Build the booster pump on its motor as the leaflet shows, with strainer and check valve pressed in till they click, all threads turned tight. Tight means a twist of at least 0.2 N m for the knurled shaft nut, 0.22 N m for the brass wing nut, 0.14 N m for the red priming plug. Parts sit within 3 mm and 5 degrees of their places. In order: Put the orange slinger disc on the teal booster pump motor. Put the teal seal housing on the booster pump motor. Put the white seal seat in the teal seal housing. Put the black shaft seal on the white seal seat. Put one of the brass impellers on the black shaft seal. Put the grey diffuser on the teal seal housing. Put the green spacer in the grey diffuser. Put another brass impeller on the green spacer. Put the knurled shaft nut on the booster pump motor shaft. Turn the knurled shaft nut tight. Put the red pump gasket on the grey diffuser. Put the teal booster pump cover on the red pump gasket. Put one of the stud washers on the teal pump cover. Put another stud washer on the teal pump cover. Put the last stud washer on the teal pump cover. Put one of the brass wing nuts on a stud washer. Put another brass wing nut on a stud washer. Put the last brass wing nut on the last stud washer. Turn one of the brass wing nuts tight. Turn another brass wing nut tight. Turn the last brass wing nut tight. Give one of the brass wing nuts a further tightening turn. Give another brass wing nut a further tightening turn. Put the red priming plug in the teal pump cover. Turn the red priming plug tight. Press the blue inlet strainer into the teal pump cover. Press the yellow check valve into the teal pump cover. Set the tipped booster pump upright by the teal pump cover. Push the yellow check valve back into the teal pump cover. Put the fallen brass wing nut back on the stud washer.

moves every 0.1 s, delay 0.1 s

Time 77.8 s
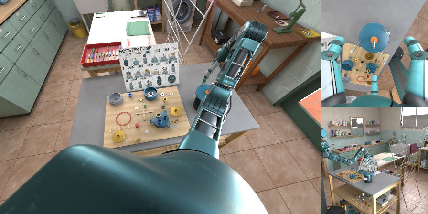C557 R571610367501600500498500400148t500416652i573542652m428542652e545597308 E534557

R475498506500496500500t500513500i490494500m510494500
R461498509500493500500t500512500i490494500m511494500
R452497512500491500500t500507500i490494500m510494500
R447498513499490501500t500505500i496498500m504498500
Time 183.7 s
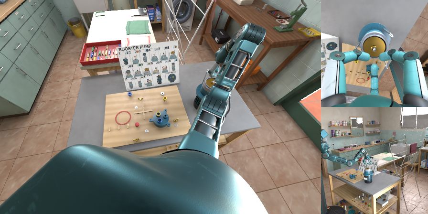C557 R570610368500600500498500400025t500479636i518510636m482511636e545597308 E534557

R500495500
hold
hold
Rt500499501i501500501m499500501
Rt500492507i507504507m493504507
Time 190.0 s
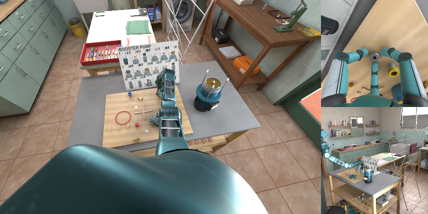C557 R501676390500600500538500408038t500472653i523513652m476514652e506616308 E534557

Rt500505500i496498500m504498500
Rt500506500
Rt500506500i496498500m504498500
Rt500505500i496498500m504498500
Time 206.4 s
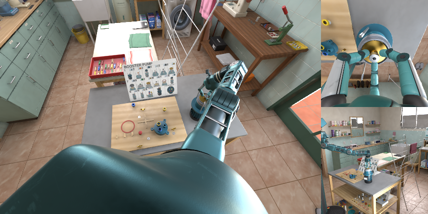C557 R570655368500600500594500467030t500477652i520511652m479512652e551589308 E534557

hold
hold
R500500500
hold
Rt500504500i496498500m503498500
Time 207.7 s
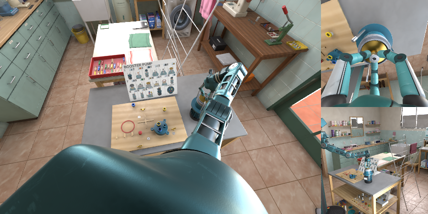C557 R571656368500600500580500440020t500482651i515508652m483510652e548601304 E534557

R499499499500548500500t500509496i487493493m514492493
R499499499500552500500t500510496i486492492m516491492
R498499499500552500500
R498499500500552499500
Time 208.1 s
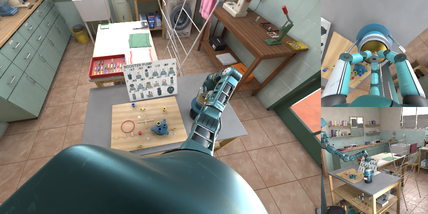C557 R571656368499600500523500403019t500482651i514508652m483510652e542615297 E534557

R498499500500548499500
R498499500500529499500
R498499501500510500500
hold
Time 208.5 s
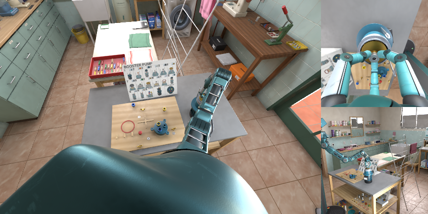C557 R571656368500600500469500405019t500482651i514508652m483510652e536620296 E534557

R498499501500500500500
hold
R498499501t500507497i490494495m511494495
Rt500502499i497498499m503498499
R498499501499493500500t500499500i501500500m499500500
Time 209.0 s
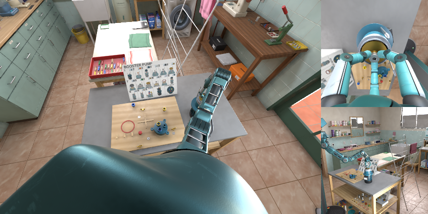C557 R571656368500600501468500405019t500482651i515508652m483510652e535620296 E534557

R498500500499475500500t500499500m499501500
R499500500500457500500t500498500i501501500m498501500
R500500500500448500500i500500499
R500500501500447500500i500500499m499500500
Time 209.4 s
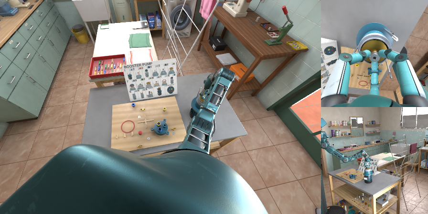C557 R570656368500600500501500400024t500480652i517510653m482510652e539619296 E534557

R501500501500448500500
R500500501500450501500
R500499500501459501500
R500499500501469501500
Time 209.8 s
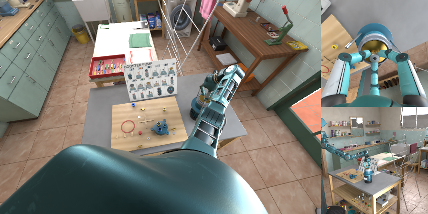C557 R570656368500600499570499429025t500479652i518510652m481511652e546607301 E534557

R501499500500473500500
R500499500500476500500
R499499500500486500500
Rt500499500i502501500
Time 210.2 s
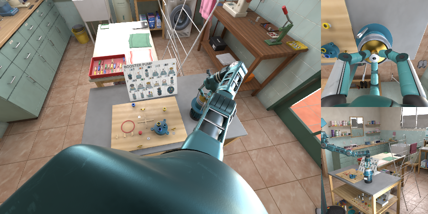C557 R571656368500600500593500464025t500479652i518510652m481511652e550592307 E534557

Rt500498500m499500500
hold
Rt500499501i501501501
Rt500498501
Rt500503501i497498501m504498501
Rt500505500i496498500m504498500
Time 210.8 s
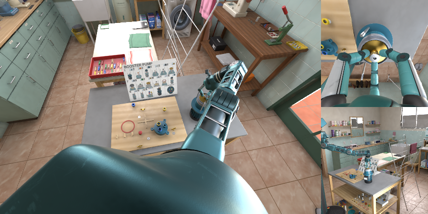C557 R570655368500600500594500467029t500477652i520511652m481511652e550590308 E534557

R500500500500501500500i495497500m504498500
R500500500500502500500t500505500i495497500m501499500
R501500500500509500500t500502499i496498498m504498498
R500501500500520500500t500507497i491495495m510494495
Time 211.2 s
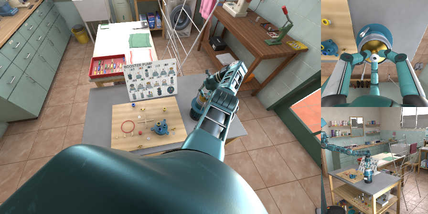C557 R570655368500600500594500466022t500481653i517510653m482510653e550591307 E534557

R500501499500528500500t500509495i488493493m514492493
R500500499500532500500t500510495i487493493m515491492
R500500499500539500500t500511495i486492492m516491492
R499500500500547500500t500509496i488493493m514492493
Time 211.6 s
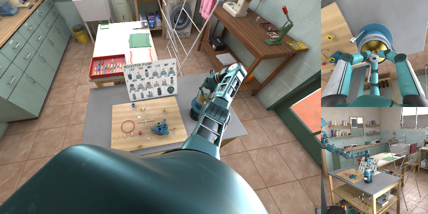C557 R570656368500600500575500434020t500482652i515509652m484509652e547605302 E534557

R499500499500552500500t500510495i486492492m515491491
R499500499500553500500t500511494i485492491m517490490
R499500500500552500500i485492491
R499499500500547499500m517490491
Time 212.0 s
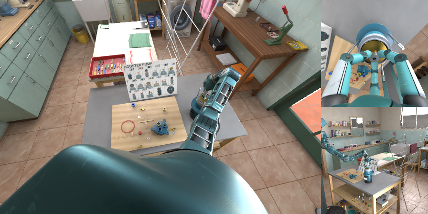C557 R570656368499600500513500401019t500483652i515509652m484509652e540617297 E534557

R499499500500529499500t500511495i485492492m516490491
hold
R499499501
Rt500509496i487493493m514492493
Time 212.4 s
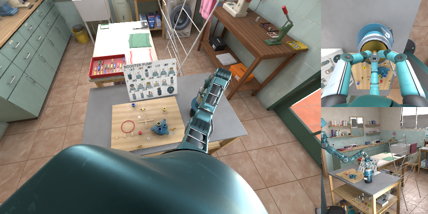C557 R571656368500600500469500405019t500483651i515509652m484509652e536620296 E534557

Rt500505498i493496496m508495496
Rt500502499i498499499m503498499
R499500500500494500500t500499500i501500500m499500500
R499500500500475500500t500499500
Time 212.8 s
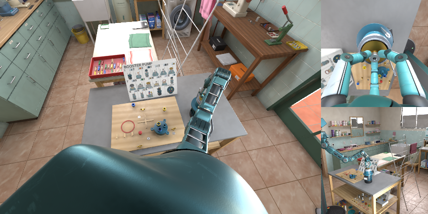C557 R571656368500600500470500405021t500482652i516509652m483510652e535620296 E534557

R499500500500457500500t500498500i501500500m498501500
R500500500500449500500t500498500i501501500m498501500
R501500500500448500500
R501500500500448501500i500500499
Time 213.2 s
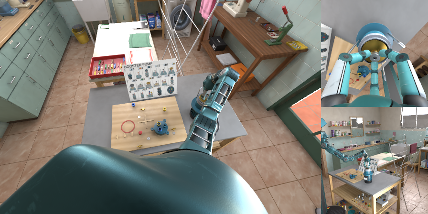C557 R570656368500600500530500405026t500479652i519511653m482511652e540617297 E534557

R500500500500450501500
R500499500500460500500i501500500
R500499500500469500500m499500500
R501500500500474500500t500499500
